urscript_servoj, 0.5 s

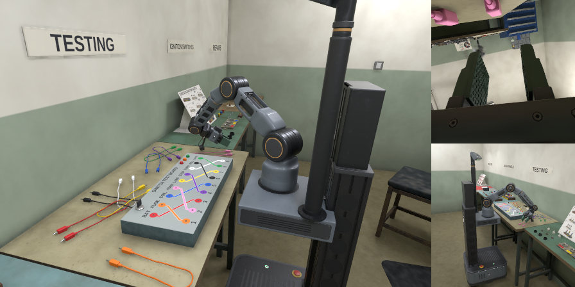R joints 30 49 88 -46 88 -34, 361 -334 65, -77 -39 -50, 44 -90 2, 38. Torso joints 434. Base. Camera 35 958 532, 27 -90 -34, -96 -29 2
servoj([0.5302, 0.8505, 1.5277, -0.8110, 1.5362, -0.6002])
rq_move(152)
set_torso([0.434])
set_base([0.000, 0.000, 0.0000])

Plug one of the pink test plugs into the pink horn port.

servoj([0.5311, 0.8753, 1.5194, -0.8084, 1.5257, -0.5959])
rq_move(179)
set_base([0.000, 0.000, 0.0002])
